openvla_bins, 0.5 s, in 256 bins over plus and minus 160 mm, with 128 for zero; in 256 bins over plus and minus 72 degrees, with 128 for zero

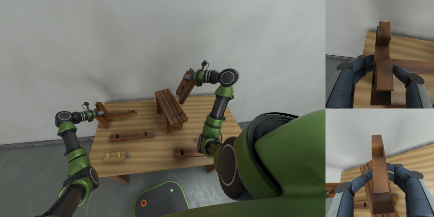R 161 -169 692, -26 -10 96, 95 18 27, 20, tips 0 -18 143, 12 19 146, -12 19 146. L -464 31 841, -2 -9 100, 99 -14 1, 20, tips 0 20 144, 12 -18 145, -12 -17 145. Base. Camera 1578, 0 -63 -78

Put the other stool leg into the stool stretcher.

20 137 119 121 126 126 10 128 128 128 128 128 128 128 128 128 128 128 128 128 128 128 11 128 128 128 128 128 128 128 128 128 128 128 128
